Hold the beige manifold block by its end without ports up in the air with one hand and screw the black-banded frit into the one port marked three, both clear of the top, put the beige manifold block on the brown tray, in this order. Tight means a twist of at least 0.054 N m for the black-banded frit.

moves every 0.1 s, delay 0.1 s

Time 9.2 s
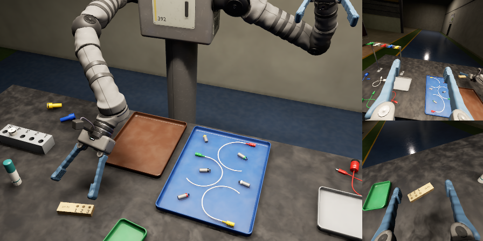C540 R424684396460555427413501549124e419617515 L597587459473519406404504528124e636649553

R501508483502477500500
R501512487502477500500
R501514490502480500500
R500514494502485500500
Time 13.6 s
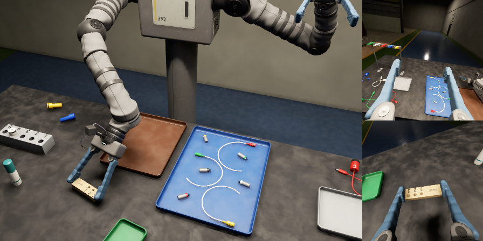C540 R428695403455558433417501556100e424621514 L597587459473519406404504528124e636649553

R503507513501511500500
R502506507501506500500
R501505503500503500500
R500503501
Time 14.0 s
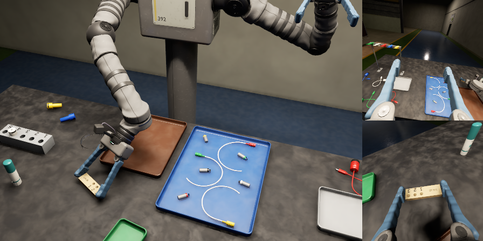C540 R430697409443559442429500570100e431623514 L597587459473519406404504528124e636649553

hold
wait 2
R500500500500500500518
hold
hold
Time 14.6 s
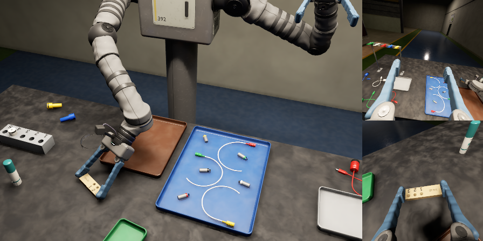C540 R430698410443559443430500571100e432624514 L597587459473519406404504528124e636649553

hold
hold
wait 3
R500497500
R500492500
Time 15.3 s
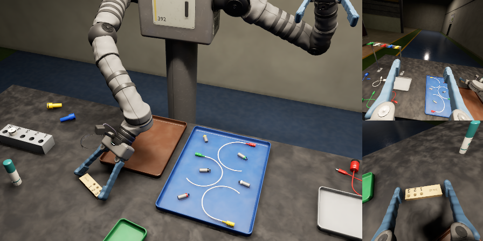C540 R430698410443559443430500571118e432624514 L597587459473519406404504528124e636649553

R500484500
R500477500
R500478500
hold
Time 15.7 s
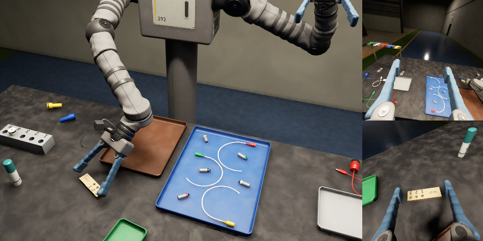C540 R430692410443559443430500571118e431620513 L597587459473519406404504528124e636649553

R500495500
R500499500
hold
hold
R500498495501498499460 L495499497500500504460
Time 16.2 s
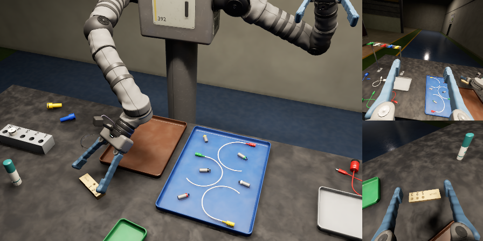C540 R430690410443559443430500571118e430618513 L597587459473519406404504528124e636649553

R501497490502496499460 L490499493501499509460
R500496485503492498460 L483499488501499515460
R501496483503490498500 L479500484502498520500
R500495483503488497460 L476500482503498522460
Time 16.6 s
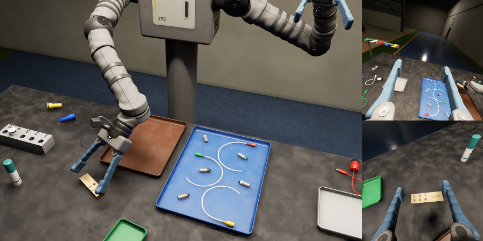C540 R430689406446561442426499567097e430618513 L593587457472517405404493527103e636649551

R500496484502488497469 L475502480504498523460
R499496485501487498500 L474505479505498523460
R500496487501487498500 L472507479505497523460
R500496489501487498500 L471510479506497522460
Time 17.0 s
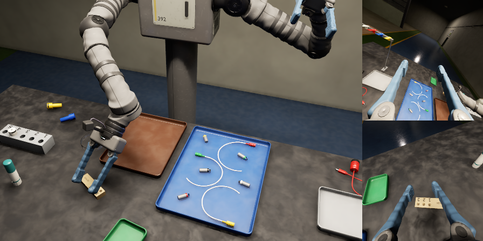C540 R430687401457564436417500556052e426618514 L585588450471514405409466523082e635649546

R499496490500487498500 L470512478507497522460
R499496491500487498500 L469516477509497522475
R500497492500487499500 L467520476510497521500
R500497494500487499500 L464525476512497520500
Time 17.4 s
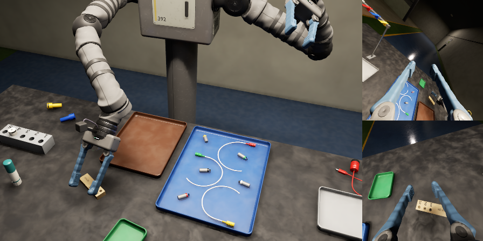C540 R430686397468565431410501543052e420617515 L575592442471514406420442516037e633648541

R501497495500487499500 L462529476513497519500
R499497496499487499500 L459533475514497518500
R500497497499487499500 L457538475515496517500
R500497498499487499500 L456542475517496514500
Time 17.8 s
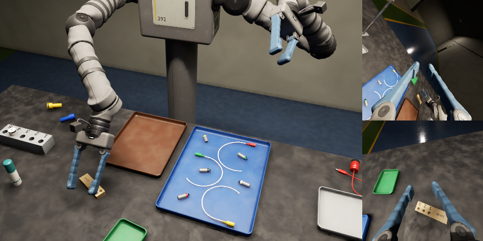C540 R430685396479565427404502529052e414617516 L561602433470522407435424503022e633642533

R500497499500487499500 L457546476518495512500
R500498500500487499500 L458548478518495508500
R500498500500487499500 L458550480518495506500e469502457
R500498501499488499500 L459550483518495503500e476486461
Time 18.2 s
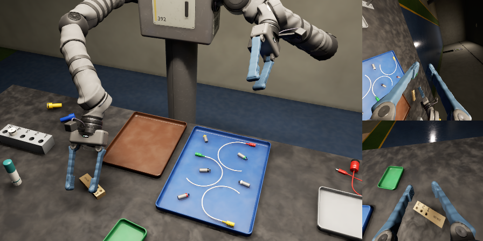C540 R430684395491565425401503514052e407617518 L547618425472537411447417483022e628637521

R500498502499488500500 L463550485517494501500e482470465
R501498503499488500500 L468551487517493499500e483462466
R500498503499488500500 L472553488518492497500e478465466
R500498504500488499500 L474554490519491495500e471469464
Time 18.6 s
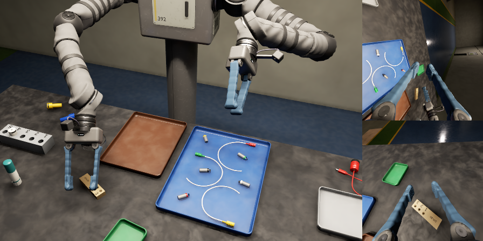C540 R430683396502565424400503500052e402617521 L534635420478553418450422463022e620630508

R499499505500488499500 L477555492519490493500e464475463
R500499506500488500500 L480554494518489491500e459479464
R500500507499487500500 L484552496517488489500e456483466
R500499508499487500500 L487547498516487488500e453486469
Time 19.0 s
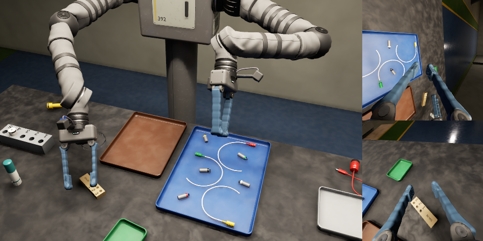C540 R430683398512564425401503486052e398617523 L527654417492571430450436441022e609621496

R499499509499487500500 L490543500516487487500e452487472
R499499510499487500500 L493539502515486487500e451483474
R499500510499487500500 L495535504514486487500e451478477
R499500511499487500500 L497531505512485486500e449475480
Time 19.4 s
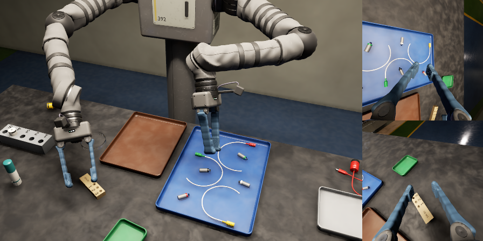C540 R430683401524564427404502471052e393619526 L523669416513582445453456423022e594617486

R499501512500487500500 L498528506511485486500e447475483
R499501513500487500500 L499524508511484485500e444476485
R498501513499487500500 L500521509510484485500e442478489
R497502514499487500500 L500518510509484485500e439481492
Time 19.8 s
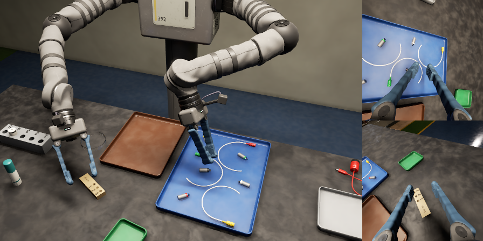C540 R430683405534564431410502457052e389623529 L522678419536585461462474411022e576608479

R497502514499487500500 L499516511508484485500e438486495
R497503515499487500500 L499513511508484485500
R497503515499487500500 L497511512507484484500
R496506517500487501500 L496510513506483484500
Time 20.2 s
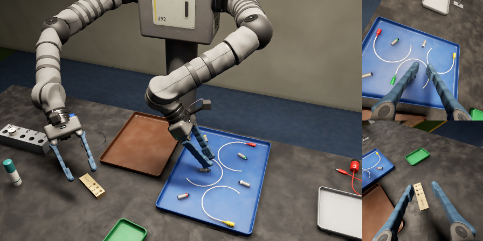C540 R429684410544563436417501444052e385627532 L522684422557579478477489403022e555603477

R496507517500487501500 L495510514506483484500
R496510516500488501500 L494510513505485486500
R497511513499491500500 L494512512503488488500
R497510508499494500500 L495511509502491491500
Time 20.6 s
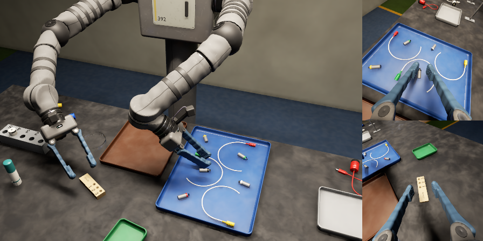C540 R427686415552563443426500433052e384630534 L521687427572569496495499400022e534609479

R499507505
hold
hold
hold
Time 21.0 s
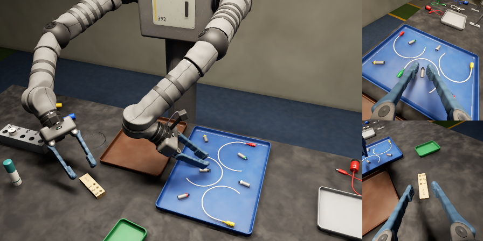C540 R427688417555563444429500430052e383632535 L520689428577564501501500400022e525615482

hold
R500505500 L499504499
R500510500 L499509498
R501517500 L498515498
R501519500 L499517498
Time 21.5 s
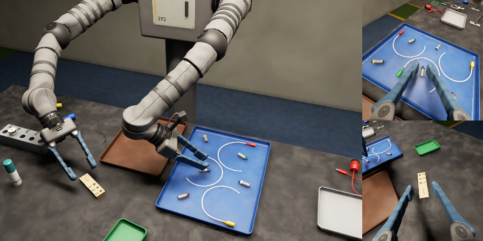C540 R426690417554563444429500430052e384633535 L519691428577564501501500400022e524617482

R501518500 L499517498
R500514500 L500514499
R500511500 L500510500
R500507500 L500506500
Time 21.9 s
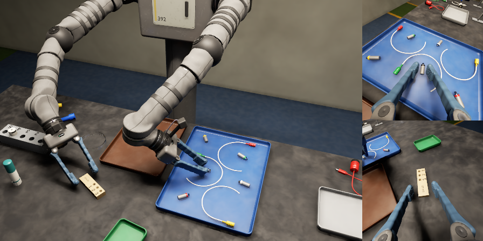C540 R427696417555563444429500430052e386636534 L519696427577564501501501400022e521622484

hold
hold
hold
R500501499501500500460 L500502500500500500490
R500501500501500500460 L500501500500500500490
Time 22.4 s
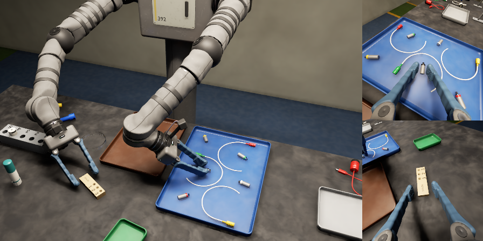C540 R427697417554563444429500430052e387637534 L519697428577564501501500400021e521623484

R500500500500500500460 L500501500500500500490
R500500500 L500501499500500500483
R500500500500500500460
R500500500500500500490
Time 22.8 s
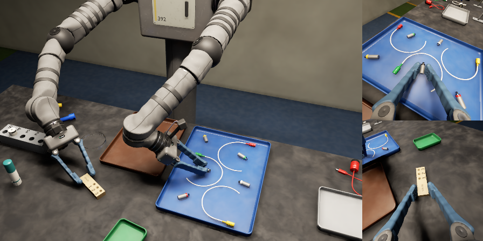C540 R427698417554563444429500430029e387637534 L519697427577564501501500400012e521623484

R500500500500500500490 L500501500
R500500500500500500490
hold
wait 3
R501494500 L499491502500500503500
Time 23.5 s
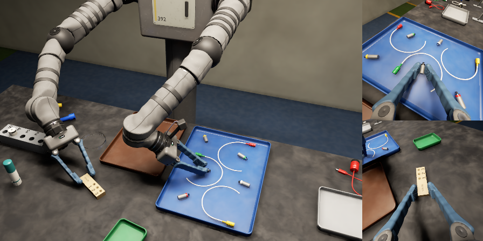C540 R427698417554563444429500430029e387637534 L519697427577564501501500400011e520624484

R501488501 L499483504499499507500
R504479503 L497481507498498513500
R506475506499499501500 L495485510497497518500
R511473510498498501500 L491492512496496521500
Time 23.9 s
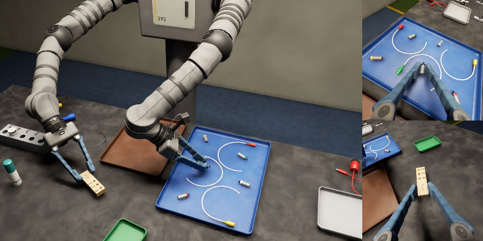C540 R428693417554563444428500430029e385635535 L519693429571571500502498400011e528616481

R514474513498497501500 L489495512496495523500
R517477515498497500500 L487497512496495523500
R518480516498497501500 L485498511496495523500
R520483518498497501500 L484497511495496523500
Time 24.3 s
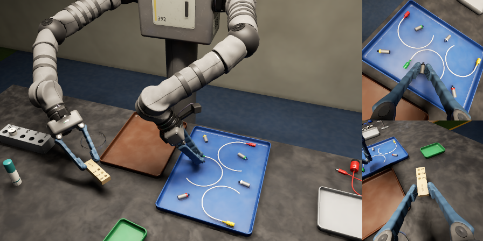C540 R432685421555562444430497428029e379630538 L515691433550586499508494400011e547610477

R521484519497497501500 L483496510495495523500
R522485519497497501500 L483494509494495523500
R523487520498497501500 L482493509495495522500
R523488520498496502500e491485506 L481491509494496522500
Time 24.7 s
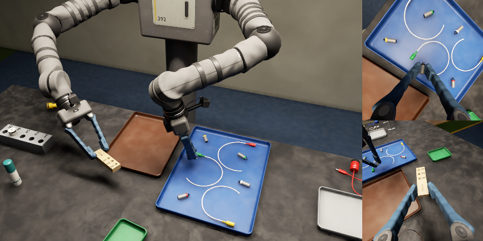C540 R439679428555561444433493426029e374626541 L509690436526596495515490402011e563612477

R523490520498496502500 L481489509494496522500
R523491521497496502500 L481486509494496523500
R524492521497497501500 L482484509494496523500
R523493521497497501500 L483482509494496522500
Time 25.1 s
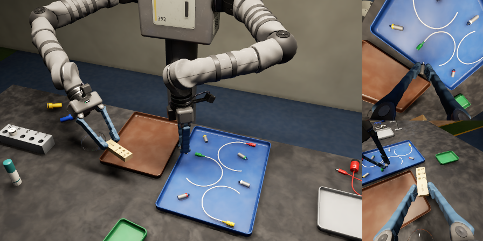C540 R447676435556561444436490424029e372622543 L502686439501599488523488403011e577617480

R524493521497497501500 L483480509493496522500
R524494521497496502500 L484477509493496522500
R524494521497496502500 L485475509493496522500
R524495521498496502500 L486473510492496522500
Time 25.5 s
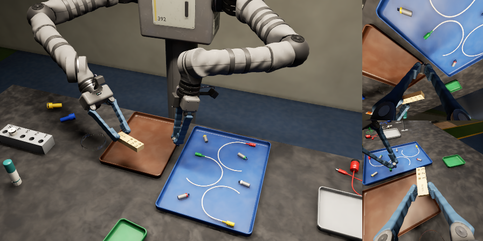C540 R455674442557560444439485422029e370618545 L497679442477595479531486406011e589622484

R524496521498497501500 L488473511492496522500
R524496521497497501500 L489472512492497522500
R524497521497497502500e500495499 L491471513491497522500
R525497521497496502500 L492472515491498521500e527527525
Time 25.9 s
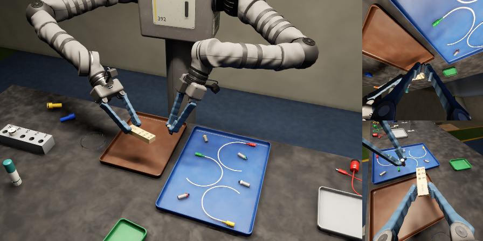C540 R463672449558559444442482421029e369616545 L492669446455584468539486409011e599628490

R524497521497496502500 L493475516491498521500e521543528
R521498519 L495487513492498518500e513551529
R516499515498498501500 L497499508494498514500e508547527
R510500509 L498504504496499508500e504532519
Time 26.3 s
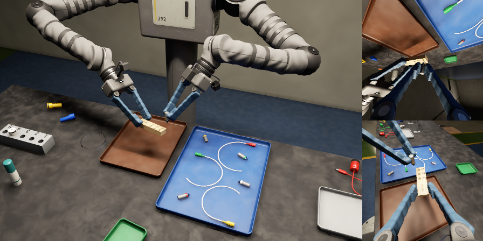C540 R471671456559559444445478419029e370616545 L490662451439568459544487411011e607639499

L499504501
hold
hold
hold
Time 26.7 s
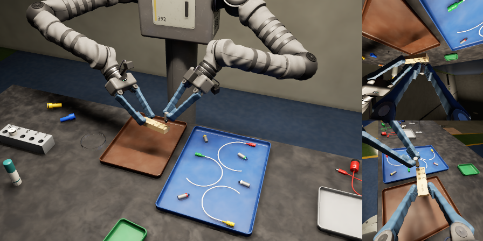C540 R473672458559559444446477419029e370617545 L490663452436564457545487412011e607647504

hold
L500504500501500500500
R500499500 L499507499502500501500e498509504
L499509498e496513505
L499508498e496514505
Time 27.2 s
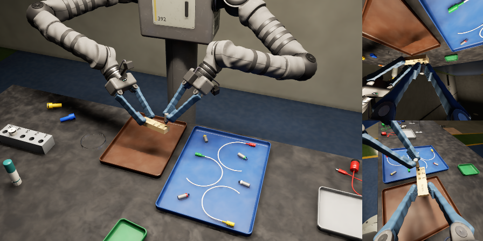C540 R473671458559559444446477419029e370617545 L490665451435564458545488412011e607648504

L500506498e497510504
L500505499
L500503499
L499503499500501500500e497507502
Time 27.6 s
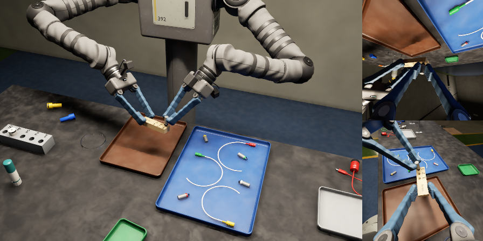C540 R473671458559559444446477419029e370617545 L490667451435564459545489412011e606652505

L500502499499507498500e497506502
L500502499498514496500e498501499
L500501499497520495500
L500501499497522495500
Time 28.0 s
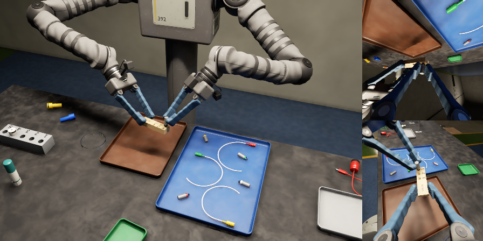C540 R473672458558559444446477419029e370617544 L490667450433565465536487408011e605653506

L500500499497522495500
L500501500497522495500
L500500499497521495500
L499500499497521495500
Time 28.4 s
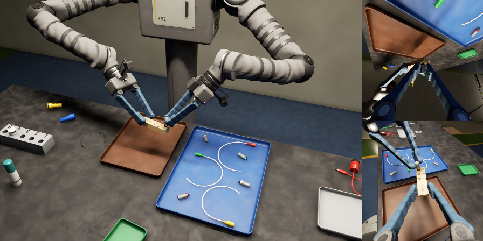C540 R473672458558559444446477419029e370617545 L490667450429568481509483402011e605649503

L499500499497522495500
L499500499497522495500
L499500499497522495500
L499500499497521494500
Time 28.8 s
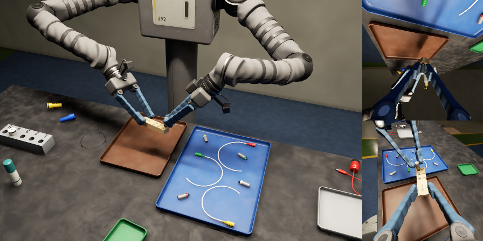C540 R472671458558559444446477419029e370617545 L490667450430572498483480404011e601645498

L499500499497522494500
R501500500 L499501500497522495500
L499501499497522495500
L499501500498520495500
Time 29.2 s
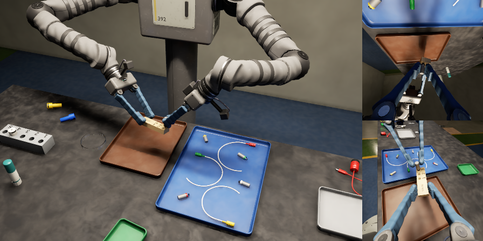C540 R472671458558559444446477419029e370617545 L490667449436576513457479412011e595639492

L499500500498514496500
hold
hold
hold
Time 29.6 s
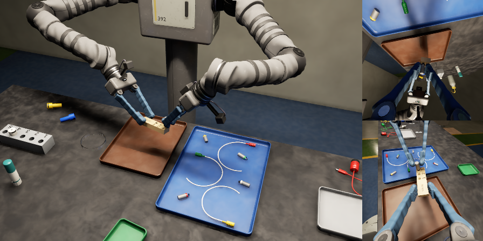C540 R473671458559559444446477419029e370617545 L490667449442579521443480420011e590635488

hold
L499500500500500500513
hold
hold
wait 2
